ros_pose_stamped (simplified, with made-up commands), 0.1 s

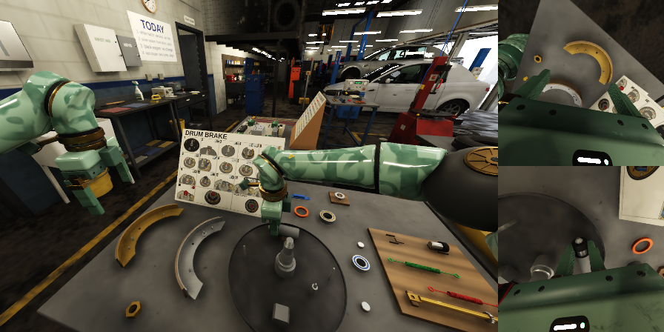R 513 30 942, 0 -11 -99, 100 -1 1, 25. L 399 421 1085, 1 0 -100, 94 35 1, 110. Base. Head 14 31. Camera 175 23 1344, 83 21 -51, 25 -97 0
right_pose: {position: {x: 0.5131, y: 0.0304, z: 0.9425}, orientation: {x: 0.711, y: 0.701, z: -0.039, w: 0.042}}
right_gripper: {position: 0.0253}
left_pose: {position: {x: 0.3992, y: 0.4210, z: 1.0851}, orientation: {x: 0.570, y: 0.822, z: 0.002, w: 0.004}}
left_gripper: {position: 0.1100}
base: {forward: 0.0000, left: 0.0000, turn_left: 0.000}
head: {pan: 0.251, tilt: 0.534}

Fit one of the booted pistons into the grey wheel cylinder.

right_pose: {position: {x: 0.5132, y: 0.0286, z: 0.9428}, orientation: {x: 0.711, y: 0.700, z: -0.040, w: 0.043}}
right_gripper: {position: 0.0403}
left_pose: {position: {x: 0.3990, y: 0.4207, z: 1.0853}, orientation: {x: 0.570, y: 0.822, z: 0.003, w: 0.004}}
